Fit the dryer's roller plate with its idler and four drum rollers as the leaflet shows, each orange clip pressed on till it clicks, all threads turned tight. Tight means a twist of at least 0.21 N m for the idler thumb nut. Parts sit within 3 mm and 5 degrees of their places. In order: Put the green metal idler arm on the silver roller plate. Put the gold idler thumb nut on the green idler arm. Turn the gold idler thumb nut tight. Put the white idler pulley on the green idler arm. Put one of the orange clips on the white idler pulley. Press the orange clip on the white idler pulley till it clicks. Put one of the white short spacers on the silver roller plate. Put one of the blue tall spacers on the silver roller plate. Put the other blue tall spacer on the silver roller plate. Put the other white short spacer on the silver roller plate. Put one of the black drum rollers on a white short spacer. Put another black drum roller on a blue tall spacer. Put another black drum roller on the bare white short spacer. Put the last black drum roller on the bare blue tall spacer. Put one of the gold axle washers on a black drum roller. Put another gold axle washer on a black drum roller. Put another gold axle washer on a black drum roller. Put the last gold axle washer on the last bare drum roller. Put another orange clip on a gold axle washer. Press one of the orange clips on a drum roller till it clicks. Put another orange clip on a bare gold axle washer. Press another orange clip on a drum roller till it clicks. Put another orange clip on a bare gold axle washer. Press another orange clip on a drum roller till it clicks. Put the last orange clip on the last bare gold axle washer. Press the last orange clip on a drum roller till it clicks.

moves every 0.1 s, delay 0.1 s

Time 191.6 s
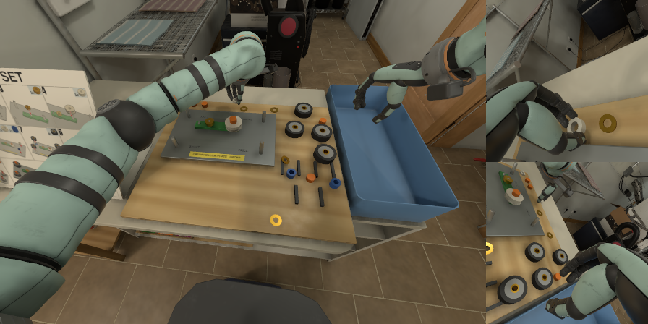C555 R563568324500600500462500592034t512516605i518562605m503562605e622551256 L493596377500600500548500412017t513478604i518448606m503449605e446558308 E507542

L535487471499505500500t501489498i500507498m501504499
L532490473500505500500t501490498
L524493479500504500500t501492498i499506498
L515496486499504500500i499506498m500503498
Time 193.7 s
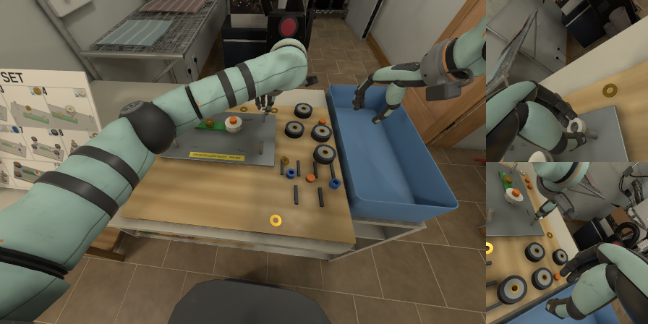C555 R562568324500600500462500592034t512516605i518562605m503562605e622551256 L513594362499600499538500408017t513478604i518448606m504449605e455559306 E507542

hold
L498499499
hold
hold
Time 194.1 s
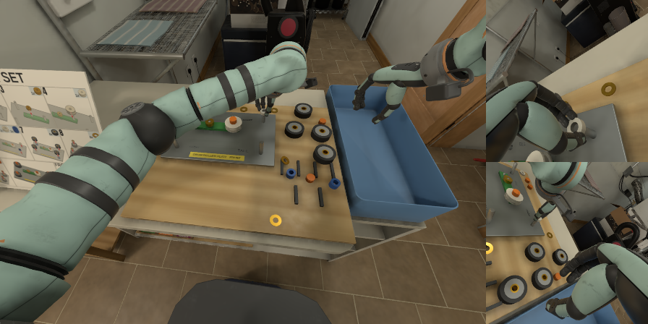C555 R562568324500600500462500592034t512516605i518562605m503562605e622551256 L513595362499600499538500408017t513478604i518448606m504449605e455559306 E507542

L499507498
L499515499
L499517499
L499515499
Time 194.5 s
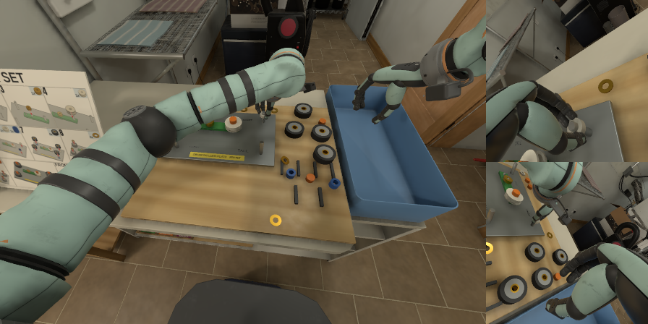C555 R562568324500600500462500592034t512516605i518562605m503562605e622552256 L513599362499600499538500408017t513478604i518448606m504449605e455561306 E507542

L498511498
L498505498
L499501499
Lt500490498i500504499m500502500
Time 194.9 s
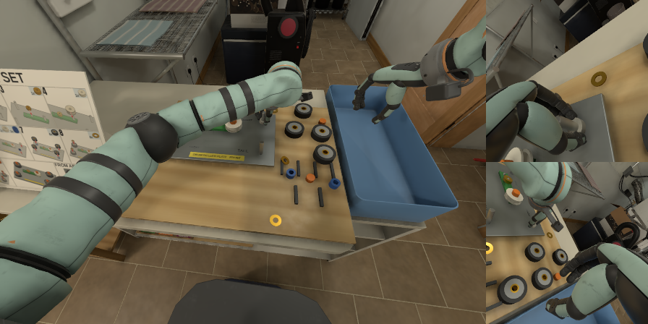C555 R562568324500600500462500592034t512516605i518562605m503562605e622551256 L513605362499600500538500408017t513479604i518448605m504449605e455564305 E507542

Lt500489498i500505499
Lt500488497m500503499
R500497499 Lt501491498m500503499
R506490498 Lt500497499i500502499m500501499
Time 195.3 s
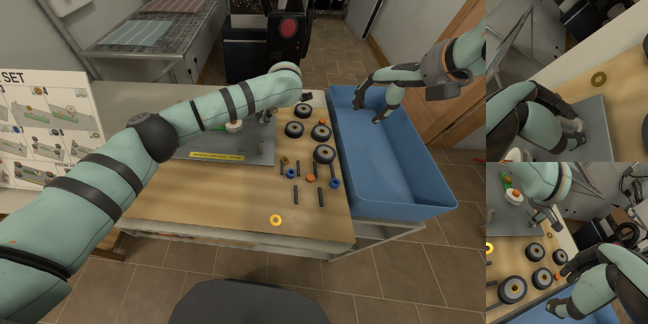C555 R562568324500600500462500592034t512516605i518562605m503562605e622552257 L513605363499600500538500408017t513478605i518448606m504449605e455564306 E507542

R513481498 L499499499t500501500i500499500m500499500
R519472497e504490494 L499498499t500501500i500498500m500498500
R521468496 L499496498t500502500i500497500m500497500
R519473496 L498488498t500502500i500497500m500497500
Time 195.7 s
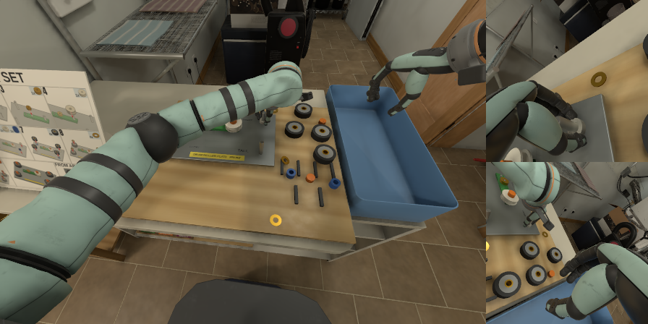C555 R568560324500600500462500592034t512516605i518562605m503562605e623548254 L513604362499600500538500408020t513480605i518447606m503448605e455564305 E507542

R514482497 L499478498500503500500t500505500i500493500m500493500e498487503
R507491497 L502469494500516500500t500509500i500488500m500488500
L506464489500528500500t500507500m500489500
L514472477500533500500t500503500
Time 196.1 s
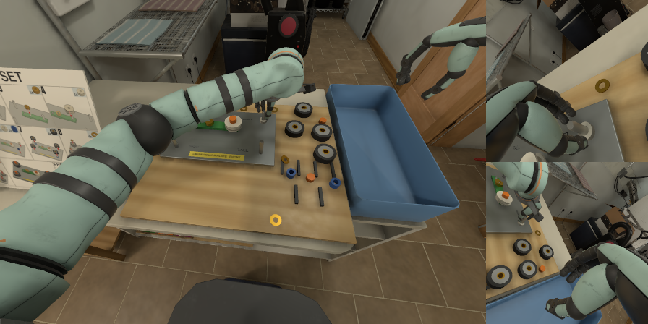C555 R575552322500600500462500592034t512516605i518562605m503562605e624543251 L514596361499600500528500404031t513484605i518440606m503441605e452559307 E507542

L522484466499533499500
L527493461499534499500
L529498460500534500500
L528502460499534500500
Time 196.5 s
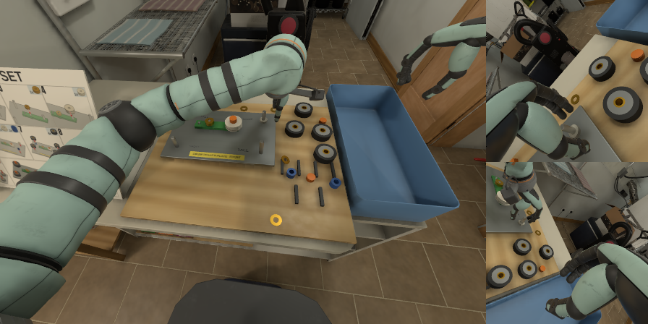C555 R575552322500600500462500592034t512516605i518562605m503562605e625543251 L523588348499600500478500403041t512488605i518434606m503434605e446559307 E507542

L527504460499534499500
L527505460499534499500
L527506460499534500500
L528507460499534499500
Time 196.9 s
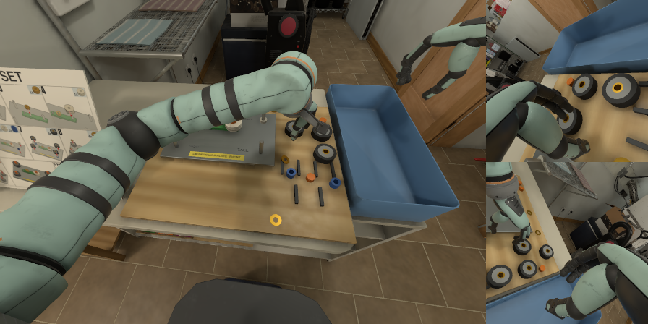C555 R575552322500600500462500592034t512516605i518562605m503562605e625543251 L535590331499600500432500427041t512487605i518434606m503434605e448564306 E507542

L528508460499534499500
L528508460499534499500
L526508462499534499500
L521506469500534499500
